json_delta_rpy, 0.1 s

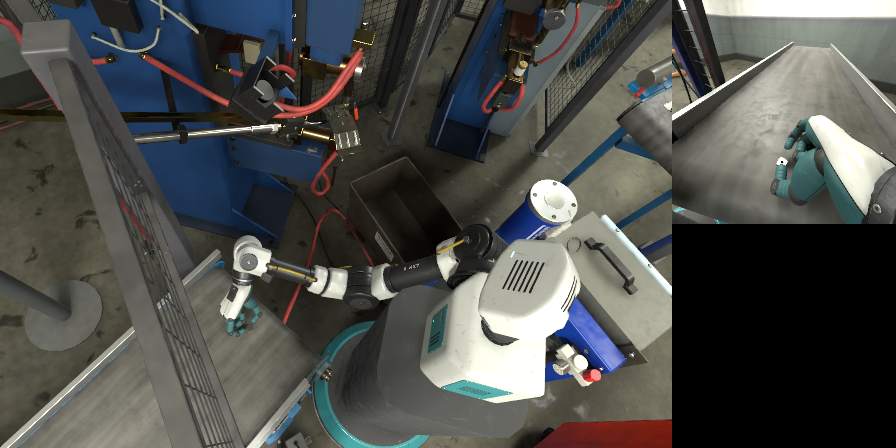R 501 40 911, -46 35 -82, 50 86 9, 13, tips 17 27 106, 17 67 108, 6 43 74, -10 40 66, -21 39 60. Camera 317 256 2114, 2 -44 -90, -97 -24 9

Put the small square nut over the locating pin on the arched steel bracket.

{"arm": {"position": {"x": 0.3, "y": 0.4, "z": -4.8}}}
